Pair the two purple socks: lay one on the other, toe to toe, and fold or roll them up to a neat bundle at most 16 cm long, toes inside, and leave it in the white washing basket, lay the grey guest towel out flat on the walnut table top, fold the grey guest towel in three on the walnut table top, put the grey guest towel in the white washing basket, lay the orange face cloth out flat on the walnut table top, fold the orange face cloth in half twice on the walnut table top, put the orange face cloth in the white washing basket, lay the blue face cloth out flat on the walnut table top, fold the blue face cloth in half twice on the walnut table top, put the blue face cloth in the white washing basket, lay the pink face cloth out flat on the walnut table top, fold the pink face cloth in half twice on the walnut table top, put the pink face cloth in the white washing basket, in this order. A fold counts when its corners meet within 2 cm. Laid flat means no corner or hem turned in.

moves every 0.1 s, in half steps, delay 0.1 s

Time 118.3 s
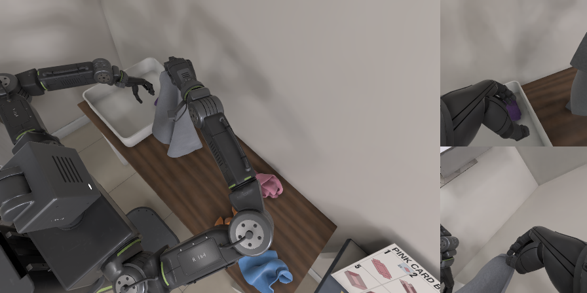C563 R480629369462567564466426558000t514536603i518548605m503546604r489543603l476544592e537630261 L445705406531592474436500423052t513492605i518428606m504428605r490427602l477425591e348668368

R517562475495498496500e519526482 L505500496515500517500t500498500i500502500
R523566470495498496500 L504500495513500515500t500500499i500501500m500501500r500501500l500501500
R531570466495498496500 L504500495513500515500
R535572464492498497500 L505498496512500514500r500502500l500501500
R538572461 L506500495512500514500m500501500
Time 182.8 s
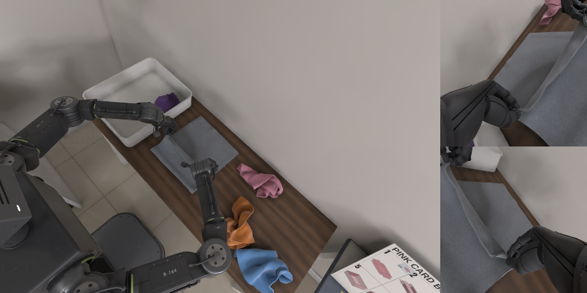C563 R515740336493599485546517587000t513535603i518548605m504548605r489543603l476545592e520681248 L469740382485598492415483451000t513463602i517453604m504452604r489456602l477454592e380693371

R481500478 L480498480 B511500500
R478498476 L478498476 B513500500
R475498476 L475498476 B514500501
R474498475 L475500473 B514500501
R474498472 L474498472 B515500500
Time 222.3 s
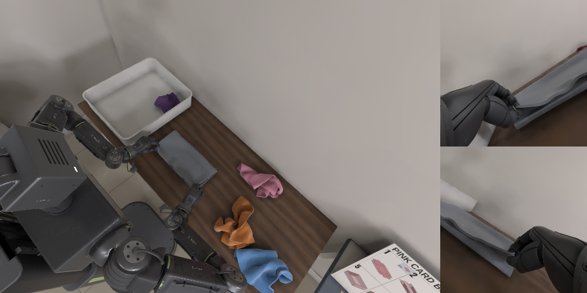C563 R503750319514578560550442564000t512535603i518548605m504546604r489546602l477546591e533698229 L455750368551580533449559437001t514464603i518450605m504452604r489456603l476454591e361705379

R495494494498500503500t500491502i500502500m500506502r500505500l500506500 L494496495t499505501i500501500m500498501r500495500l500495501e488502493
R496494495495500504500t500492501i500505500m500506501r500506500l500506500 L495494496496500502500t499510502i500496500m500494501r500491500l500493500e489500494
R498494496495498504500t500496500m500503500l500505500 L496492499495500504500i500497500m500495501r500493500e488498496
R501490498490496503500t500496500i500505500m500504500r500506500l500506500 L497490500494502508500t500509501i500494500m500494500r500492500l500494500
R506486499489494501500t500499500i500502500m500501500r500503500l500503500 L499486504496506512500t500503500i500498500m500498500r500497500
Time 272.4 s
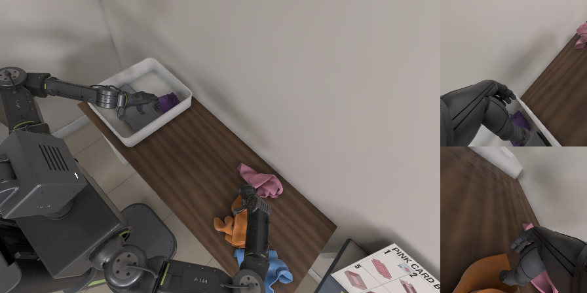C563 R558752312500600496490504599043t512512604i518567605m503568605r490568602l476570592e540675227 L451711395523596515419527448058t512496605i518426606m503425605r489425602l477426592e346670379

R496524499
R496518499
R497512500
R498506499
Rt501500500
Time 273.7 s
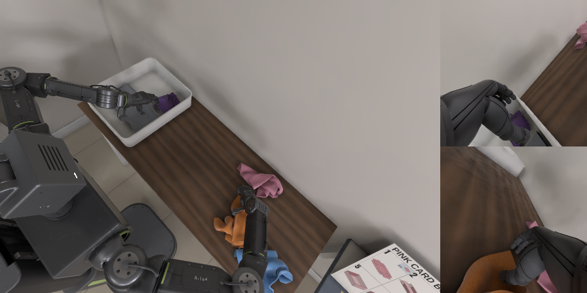C563 R558755311500600497490503599036t512516604i518564605m503565605r490562602l476564592e540677228 L451711395523596515419528448058t512496605i518426606m503425605r489425602l477426592e346670379

R499504492t501513498i500492499m500496500r500497500l501496500
R499504492t501511498i500494499m500495500r500497500
R499504492t501509499i500494500m500495500r500496500l500497500
R499504492t501507499i500495500m500495500r500496500l500496500
R500502490497500500500t501506499i500496500m500496500r500496500l500496500
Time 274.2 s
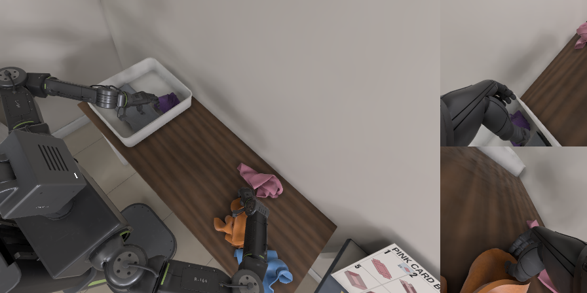C563 R558755310500600497490503599014t513530602i518555604m503558604r490557602l477558592e540677226 L451711395523596515419528448058t512496605i518426606m503425605r489425602l477426592e346670379

R500502490t501506499i500495499m500496500r500496500l500496500
R500502490t501505499i500495499m500496500r500496500l500496500
R500502490500500500500t501504499i500495499m500496500r500496500l500496500
R498502489503500500500t500504499r500497500
R500500487504500501500t500505499i500495499m500497499r500497500l500498500
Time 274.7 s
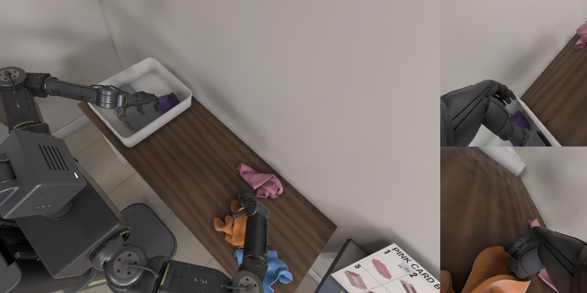C563 R558755308500600496490504599006t514534601i518551604m503553604r490551602l477553592e540677225 L451711395523596515419527448058t512496605i518426606m503425605r489425602l477426592e346670379

R500498487504500501500m500497499l500498500
R500498490507500500500i499494499r500498500
R499498492t500505498m500496499r500498500l500498500
Ri500494498
R498498496t500506498i500493498r500498500l500498500
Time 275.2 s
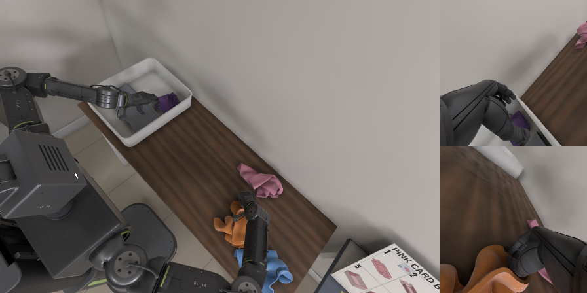C563 R558755306500600500490500599004t514535602i517550605m503551604r490548602l477549592e539677222 L451711395523596515419527448058t512496605i518426606m503425605r489425602l477426592e346670379

hold
Rm500497499
Rm500496499
Rt500507498
Ri500493498r500499500l500499500
hold
Rt500508497m501496499r500499500l500499500
Ri499493498r500499500l500499500
Rm500495499
Rr500499500
Rt500509497i500493497r500499500l500499500
Ri500492497r500499500
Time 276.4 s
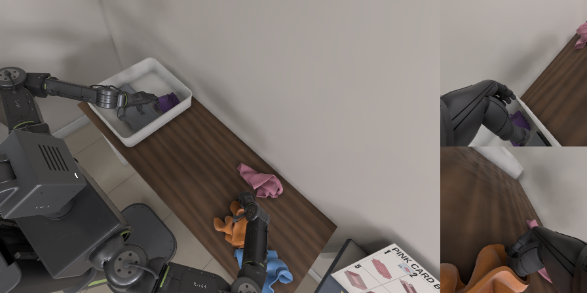C563 R558755306500600500490500599002t514535603i517548605m503550605r490544603l476546592e539677222 L451711395523596515419527448058t512496605i518426606m503425605r489425602l477426592e346670379

hold
Rm501495498r500499500
Rt501510496
hold
R500500500497500500500
R499500502493500500500t500508497i500494498
R499500504483500500500t500506498i500495498m500496498e510484533
R497500508475500496500t500505499i500495499m500497499
R498500509472500497500t500503499i500497499m500498499r500501500l500501500
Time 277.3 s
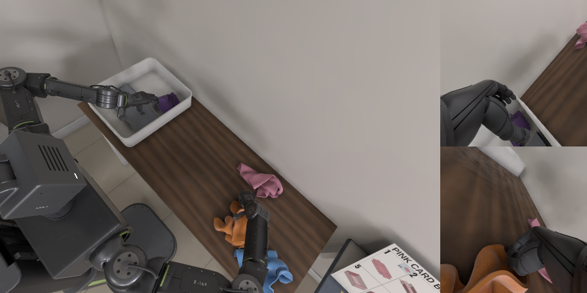C563 R558755307500600491490509599002t514534603i518547605m503549605r490544603l476546592e540675226 L451711394523596515419528448058t512496605i518426606m503425605r489425602l477426592e346670379

R498500509475500496500t499498500i500501500m500500499r500505500l500505500
R498500509484500498500t499492501i500506501m500504500r500509500l500509500
R500498507t499495501i500504501m500502500r500506500l501505500
R498498506t499490501i500509501m500506501r500508500l501508500
R498498506t499495500i500505500m500502500r500503500l500502500
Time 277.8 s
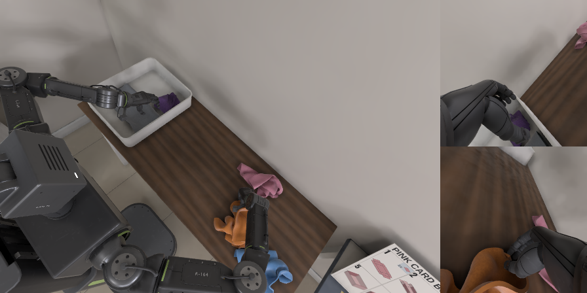C563 R558755309502598480490520597016t513524605i518552605m503554605r490554602l477555592e541673232 L451711395523596515419527448058t512496605i518426606m503425605r489425602l477426592e346670379

R498498506503500500500t500491500i500511500m500506500r500507500l500507500
R498500506t500499500i500506500m500502500r500501500l500502500
R498500506504500501500t500496500i500511500m500506500r500506500l500506500
R498500506504500501500t500499500i500507500m500502500r500502500l500502500
R498500506507500500500t500494500i500512500m500507500r500507500l500507500
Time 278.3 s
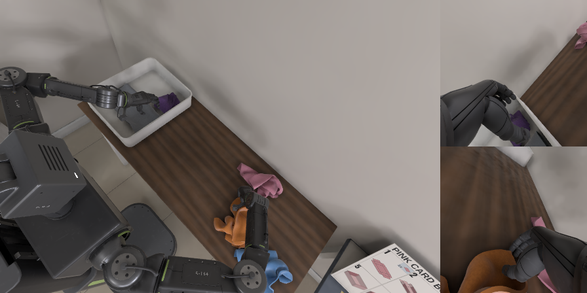C563 R558754310501598482490518598028t512519604i518561605m503559605r489560603l477561592e541674232 L451711395523596515419528448058t512496605i518426606m503425605r489425602l477426592e346670379

R499500504507500500500t500498500i500507500m500502500r500502500l500502500
R498500503507500500500t500494500i500511500m500506500r500506500l500506499
R499498502507500500500t500498500i500506500m500503500r500502500l500502499
R499496502510500500500t500495500i500508500m500505500r500505500l500505500
R499492502513500500500t500497500i500504500m500502500r500502500l500502500
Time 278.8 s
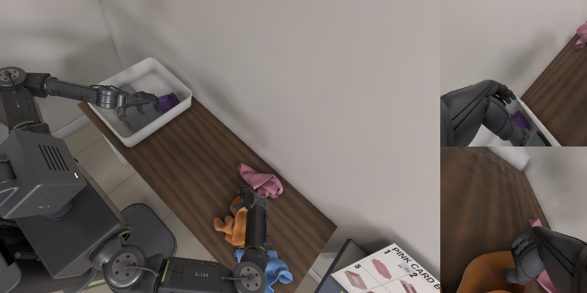C563 R558754311501599488490512599042t512514605i518572605m503565605r489566603l477568592e541675231 L451711395523596515419527448058t512496605i518426606m503425605r489425602l477426592e346670379

R498488499514500501500t500496500i500499501m500503500r500503500l500503500
R498486499516500502500i500495501
R498488499516500502500
R500492497512500501500
R498494499507500500500
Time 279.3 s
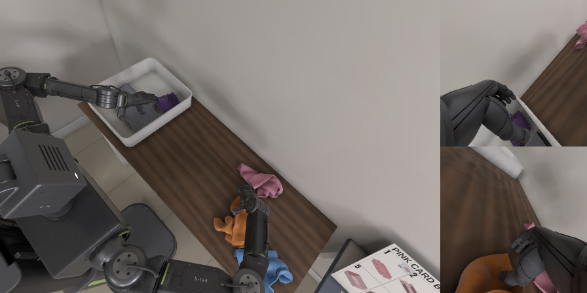C563 R558752312500600499490500599046t512510605i518569606m503568605r489568603l477570592e540676227 L451711395523596515419527448058t512496605i518426606m503425605r489425602l477426592e346670379

hold
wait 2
R498504499
R498508499i500499500
R497516500
R496520499498500499500
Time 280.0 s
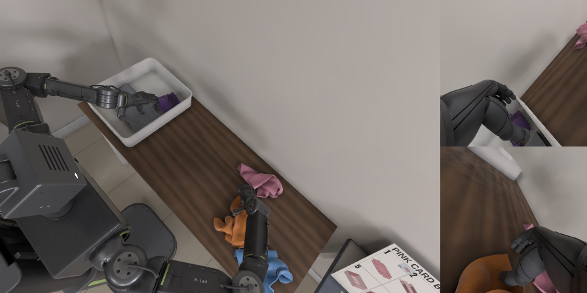C563 R558753312500600500490500599046t512510605i518568606m503568605r489568603l477570592e540677226 L451711395523596515419527448058t512496605i518426606m503425605r489425602l477426592e346670379

R496518499
R496514499
Rt501501500
R498510499499500502500
hold
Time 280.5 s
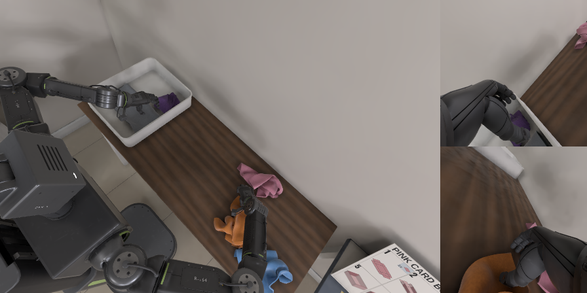C563 R557755312500600499490501599046t511509604i518568606m503568605r489568603l477570592e540677228 L450711395523596515419528448058t512496605i518426606m503425605r489425602l477426592e346670379

hold
Rt503502501
Rt502501501r500499500l500499500
R498508496t502506500i500497500m500499500r500494500l500494500
R499508494t502511499i500495499m500497499
R499510492t502516498i500493499m500496499
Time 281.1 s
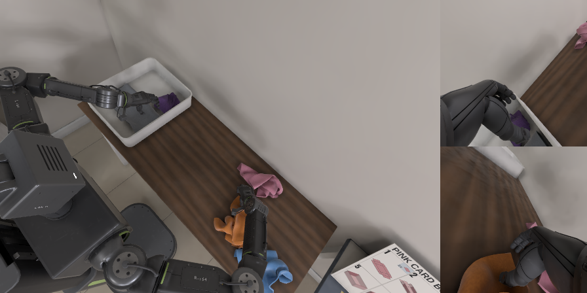C563 R558755312500600498490502599041t512511604i518564605m503566605r489563603l477565592e540677228 L451711395523596515419528448058t512496605i518426606m503425605r489425602l477426592e346670379

R499508492t502512499m500497500r500497499l500497500
R498508493t502514498i500495499m500496500r500497499l500497500
R498508493t501497501i500500501m500499501r500498500
R498508493t500498501i500502501m500501501r500498500l500498500
R499508492t501504500i500499500m500499500r500497500l500497500
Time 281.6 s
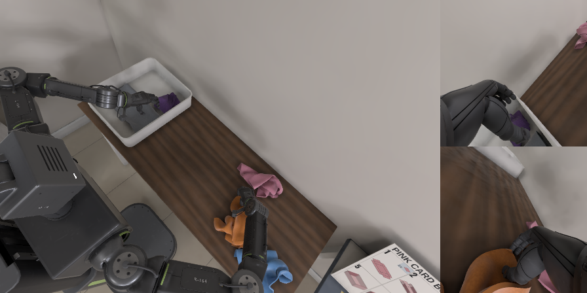C563 R558755311500600498490502599031t512519603i518561605m503563605r489560602l476562592e540677227 L451711395523596515419528448058t512496605i518426606m503425605r489425602l477426592e346670379

R498508489503500500500t501510499i500495499m500497499
R498508489t501513498i500493499m500496499r500498500
Ri500494499m500497499r500498500l501498500
R498508496502500501500t502509498i500495499m500497500r500497500l501497500
Rt501507499i500496500m500496500r500497500l500496500
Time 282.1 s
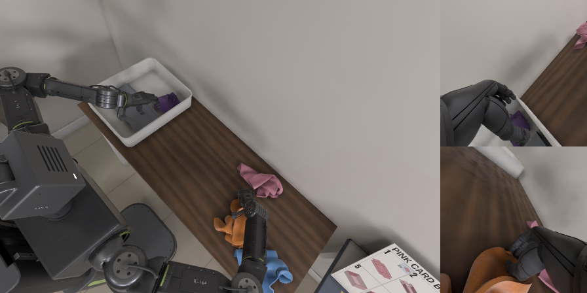C563 R558755309500600499490501599013t513531602i518553604m503559604r489556602l477558592e539677225 L451711394523596515419528448058t512496605i518426606m503425605r489425602l477426592e346670379

Ri500497500r500497500
Rt501504499i500496499m500497500r500497500l500497500
Rt501502500i500497499m500498500r500497500l500497500
Rt500499501i500499500
Rt500496502i500500501m500500501r500498500
Rl500499500
Rt500495502i500501500r500501500l500501500
R498508496t500493503i500502501m500499501r500503500l500503500
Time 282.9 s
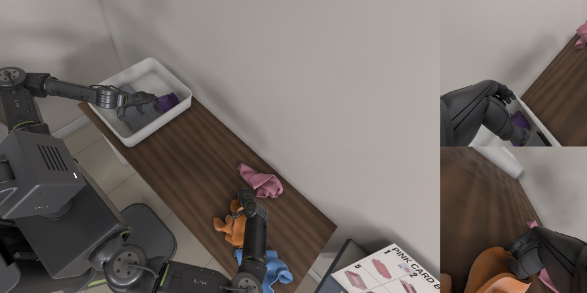C563 R558755309500600500490500599009t513532602i518552605m503555605r489551602l477553592e539677225 L451711395523596515419528448058t512496605i518426606m503425605r489425602l477426592e346670379

R499508494t500491503i500502501r500503500
R499508492t500494502i500500501m500498500r500500501l501500500
R498508489t500497501i500499499r500495500l500495500
R500508487t501503500i500495499m500497499
Rt501508497i500492497m500496498
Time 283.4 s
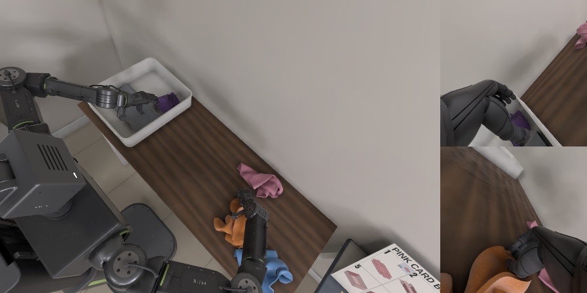C563 R558755308500600500490500599006t513534602i518552605m503553605r489549602l476550592e539677224 L451711395523596515419528448058t512496605i518426606m503425605r489425602l477426592e346670379

R500506490t501508498
R500506490t501507498i499492498r500499500l500499500
Ri499493498
R500504490500500500500m500496499r500499500
R500504490i500492498r500499500l500499500
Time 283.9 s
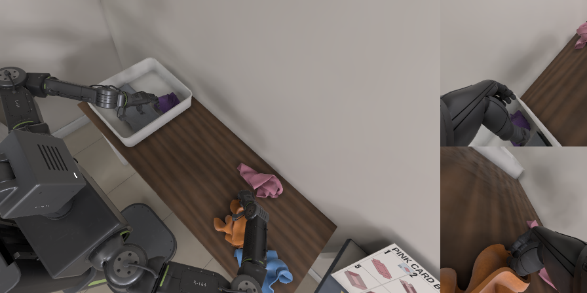C563 R558755308500600500490500599004t513536602i518552605m503553605r489548602l476549592e539677223 L451711395523596515419528448058t512496605i518426606m503425605r489425602l477426592e346670379

R500502490
Rt501507498m500495499r500499500
R499500494t501507497i499491497r500498500l501499500
R498500496t501508497
Rl500499500
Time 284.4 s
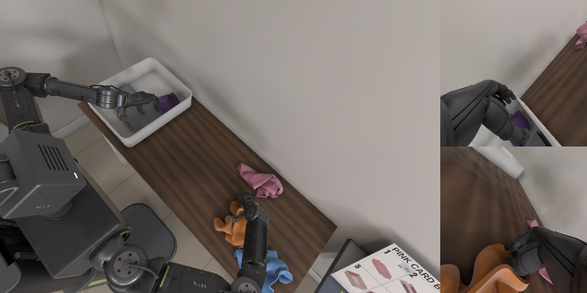C563 R558755306500600500490500599004t513535602i517551605m503552605r489546602l477547592e539677222 L451711395523596515419527448058t512496605i518426606m503425605r489425602l477426592e346670379

hold
Rm501495498
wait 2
R498496499502500501500
R500492500
R499484502504500501500
R499476504506500499500
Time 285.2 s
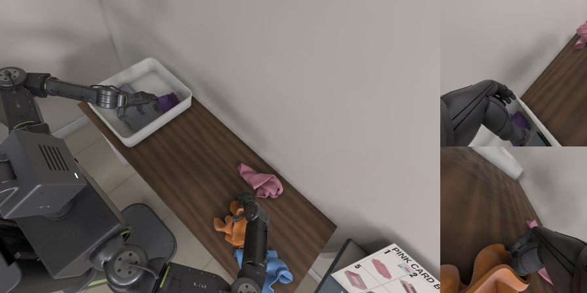C563 R558753307499600501490499599003t513535603i517550605m504551605r489546602l476547592e539677222 L451711395523596515419527448058t512496605i518426606m503425605r489425602l477426592e346670379

R498468506507500500500
R498462506507502500500
R496458509509504502500
R494456511512508501500e498484489
R492454511512512501500
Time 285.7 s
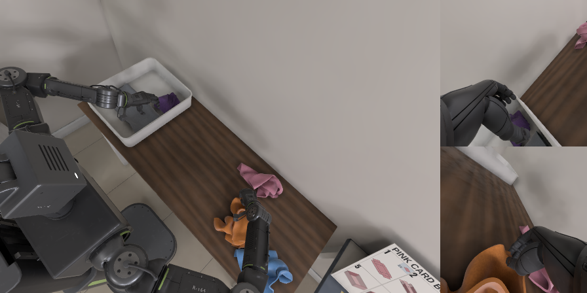C563 R558745309499600508493492599003t513535603i517550605m504551605r489546602l476547592e538675219 L451711395523596515419527448058t512496605i518426606m503425605r489425602l477426592e346670379

R492452511512514501500
R492460511510512500500
R492472507507508500500
R495484504
hold
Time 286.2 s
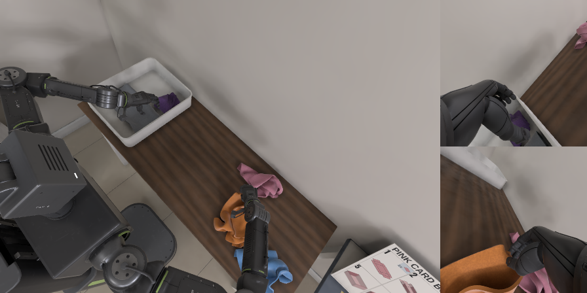C563 R556738311500599514500486599003t513535602i517550605m504551605r489546602l476547592e537672216 L451711395523596515419527448058t512496605i518426606m503425605r489425602l477426592e346670379

hold
hold
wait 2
R498488499503502500500
R498476499506502499500 L498498499498502499500
R497456498510504500500 L501498498495502496500t501496500m501501500
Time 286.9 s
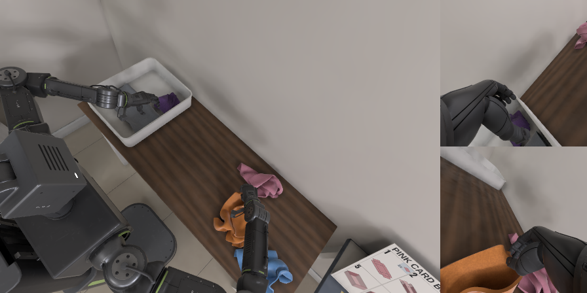C563 R556736311500599515501485599003t513535602i517550605m504551605r489546602l476547592e537671215 L451711395523596515419527448058t512496605i518426606m503425605r489425602l477426592e346670379

R497440498513506500500 L501498498494504495500t500499500l500498500
R496426499516506499500 L502500497494504495500t500497500m500501500
R494420501518508499500 L504498495492506494500t500501500r500501500l500499500
R493418502520508500500 L505498496492506494500i500501500
R492420501520508500500 L505498496492506494500t500501500i500500499l500501500
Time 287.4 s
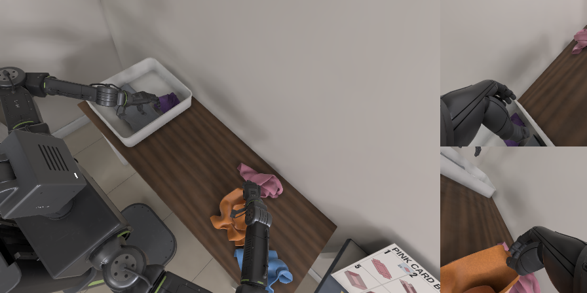C563 R556721312501596527506473596003t513535602i517550605m504551605r489546602l476547592e534669208 L452711394527596509418528449056t512494605i518426606m503426605r489426602l477424591e345669378

R492422501518508499500 L505500496491506496500t500497500i500499500m500501500
R490422503521508498500 L506500495489506494500t500491500i500501500m500502500
R490422507521510498500 L509500494489506494500t500501500m500501500l499497499
R490422510522510497500 L509500494490506493500t500503500i500501500r500501500l499498499
R491422516522510497500 L510502493490508493500i500501500l499499500
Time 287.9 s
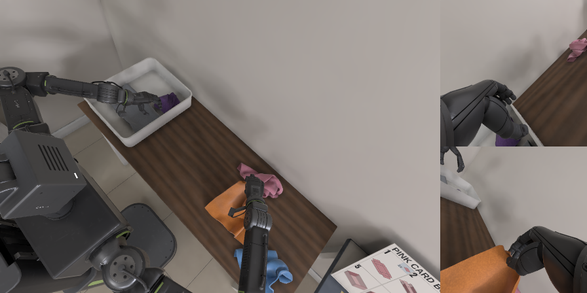C563 R554703314505591541512458590003t513535602i517550605m504551605r489546602l476547592e532667203 L454711393531595500417527451053t512492605i518427606m503428605r489426602l478427592e346670378

R490422520525512497500 L510504493488508493500t500501500l499498499
R491424526525512497500 L513504492488508493500
R489424527526512495500 L513504492488508493500i500501500m500501500r500501500l500499499
R488426529524512495500e504490511 L514504491488510493500t500496500
R487426530524512495500e508492513 L514504491488510493500t500499500
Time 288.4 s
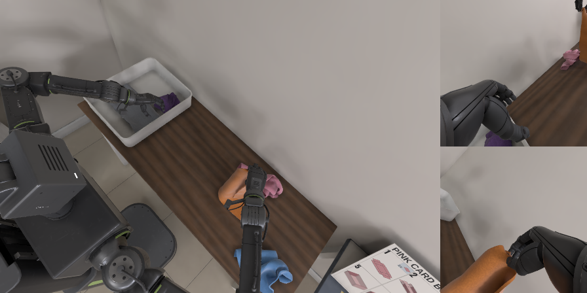C563 R552685320513581558519441579003t513536602i517550605m504551605r489546602l476547592e531665203 L458712391536592488415527455051t512492605i518428606m503428605r489428602l478429593e347670379

R486428532522512494500e511492518 L516504489488510493500l499497499
R483430532522512494500 L517504490488508493500l499497499
R483430532520512493500 L517504490488508493500
R480430533519510494500 L516504489488508493500i500499500r500501500
R479432534519510494500 L517504488488508493500i500501500
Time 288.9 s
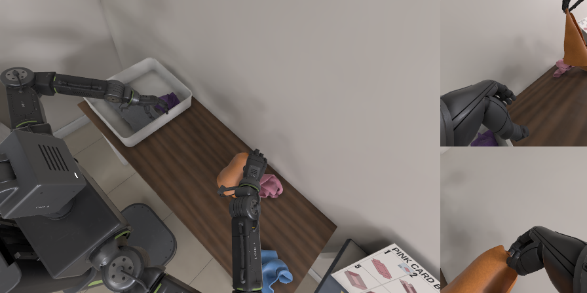C563 R550671327521571567522430568002t513536602i517550605m504551605r489546602l476547592e534664208 L462713389539589477414527457052t512492605i518428606m503428605r489428602l477429593e350672381

R475434536519510494500 L517504488488508493500m500501500l499498499
R471434538516510495500 L518506486488508493500l499497499
R470434540515510494500 L518506486488506493500
R470438540515510494500e519486554 L518504486488506493500
R471442538514510495500 L520504487489506494500i500499500l500497499
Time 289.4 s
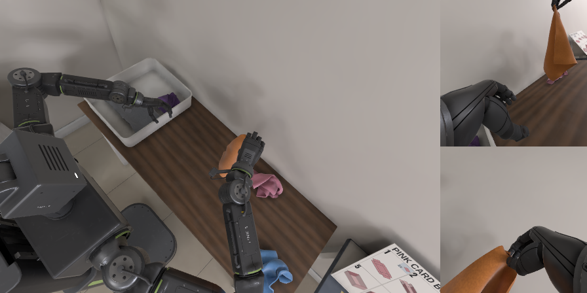C563 R544656337529562573523421557002t512536602i517550605m504551605r489546602l476547592e538663218 L466715386542584467413528460051t512492605i518429606m503429605r489429602l477430593e354674383

R475454529511508496500 L516502489491506496500i500501500
R482468521508504496500 L510502490
R488482509 L505500494497502498500i500501500l499497499
hold
L500498497
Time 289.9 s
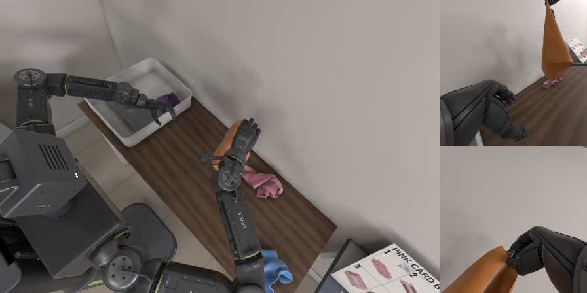C563 R541649341533557575524418552002t512536602i517550605m504551605r489546602l476547592e540661225 L469715384543582461412528461050t512492605i518430606m503429605r489429602l478430593e356675384

hold
hold
hold
hold
hold
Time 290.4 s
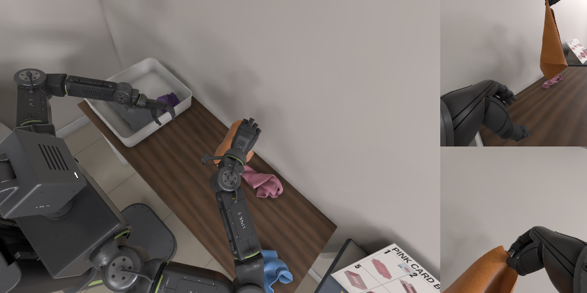C563 R541649341533557575523418552002t512536602i517550605m504551605r489546602l476547592e540661225 L469715384543582461412528461050t512492605i518430606m503429605r489429602l478430593e356675384

hold
hold
hold
hold
hold
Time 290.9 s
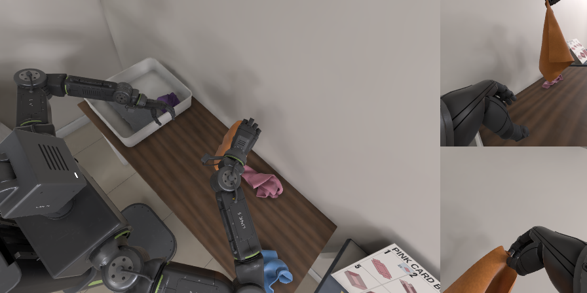C563 R541649341533557575523418552002t512536602i517550605m504551605r489546602l476547592e540661225 L469715384543582461412528461050t512492605i518430606m503429605r489429602l478430593e356675384

hold
hold
hold
hold
hold
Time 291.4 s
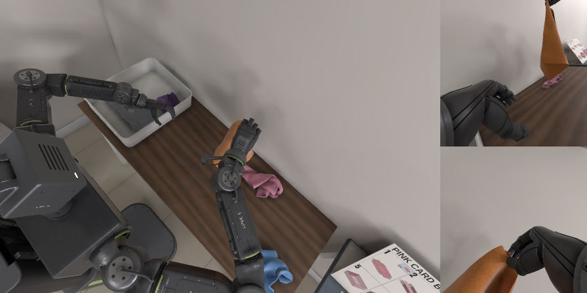C563 R541649341533557575523418552002t512536602i517550605m504551605r489546602l476547592e540661225 L469715384543582461412528461050t512492605i518430606m503429605r489429602l478430593e356675384

hold
hold
hold
hold
hold
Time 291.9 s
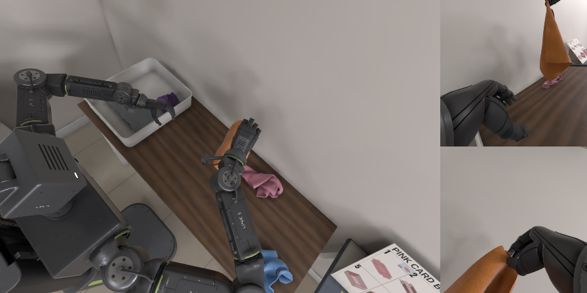C563 R541649341533557575523418552002t512536602i517550605m504551605r489546602l476547592e540661225 L469715384543582461412528461050t512492605i518430606m503429605r489429602l478430593e356675384

hold
hold
hold
hold
hold
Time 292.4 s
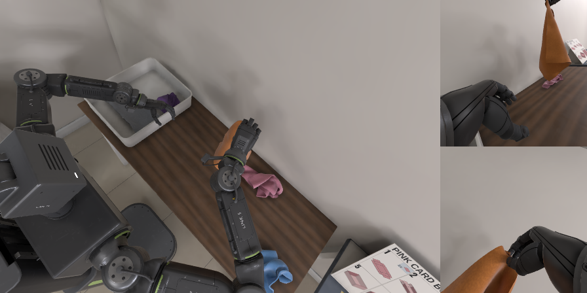C563 R541649341533557575523418552002t512536602i517550605m504551605r489546602l476547592e540661225 L469715384543582461412528461050t512492605i518430606m503429605r489429602l478430593e356675384

hold
hold
hold
hold
hold
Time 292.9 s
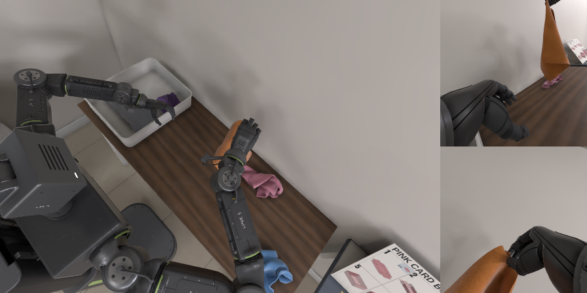C563 R541649341533557575523418552002t512536602i517550605m504551605r489546602l476547592e540661225 L469715384543582461412528461050t512492605i518430606m503429605r489429602l478430593e356675384

hold
hold
hold
hold
hold
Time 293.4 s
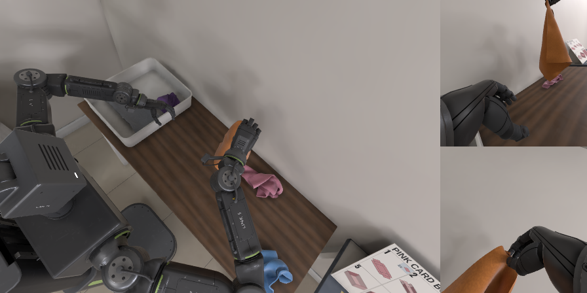C563 R541649341533557575523418552002t512536602i517550605m504551605r489546602l476547592e540661225 L469715384543582461412528461050t512492605i518430606m503429605r489429602l478430593e356675384

hold
hold
hold
hold
hold
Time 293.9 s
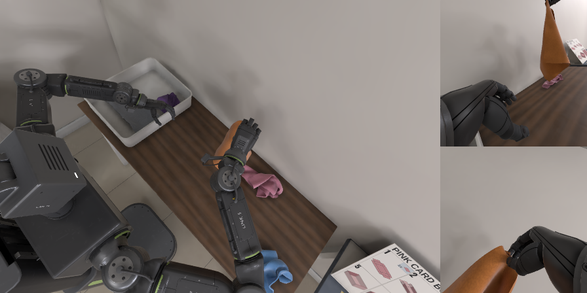C563 R541649341533557575523418552002t512536602i517550605m504551605r489546602l476547592e540661225 L469715384543582461412528461050t512492605i518430606m503429605r489429602l478430593e356675384

hold
hold
hold
hold
hold
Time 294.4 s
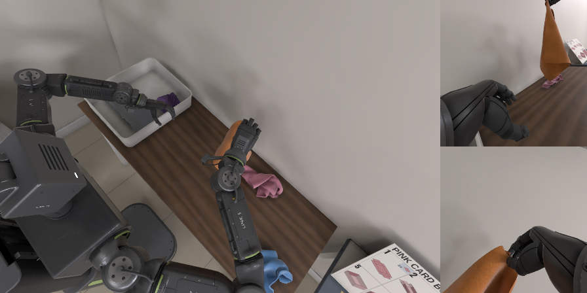C563 R541649341533557575523418552002t512536602i517550605m504551605r489546602l476547592e540661225 L469715384543582461412528461050t512492605i518430606m503429605r489429602l478430593e356675384

hold
hold
hold
hold
hold
